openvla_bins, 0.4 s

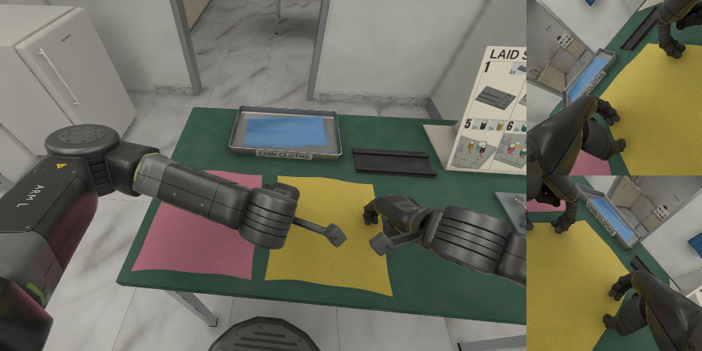R 252 121 539, 5 60 80, -13 -79 60, 32, tips 15 23 124, 24 71 125, 6 70 125, -10 40 66, -21 39 60. L 45 100 558, -5 59 80, -32 75 -57, 32, tips 15 -23 125, 23 -71 126, 6 -70 125, -10 -40 66, -21 -39 60. Base. Head 6 49. Camera 517, -1 -62 -78

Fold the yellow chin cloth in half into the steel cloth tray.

127 130 131 128 128 128 86 128 128 128 128 128 128 128 128 128 128 128 128 128 128 128 128 130 130 128 128 128 86 128 128 127 128 128 128 128 128 128 128 128 128 128 128 128 128 128 128 128 128
